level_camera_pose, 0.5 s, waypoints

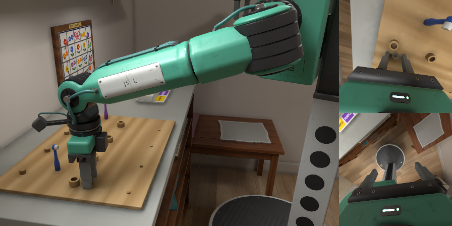R 311 90 1350, 0 100 0, 53 0 85, 110. L -178 401 583, 0 100 0, 0 0 100, 36. Base. Camera 426, 1 38 93, 100 -2 0
R578522588500600500553500585110 L455600396500600500500500600036 B500500500

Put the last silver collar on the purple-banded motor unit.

L455599396501600500500500600000
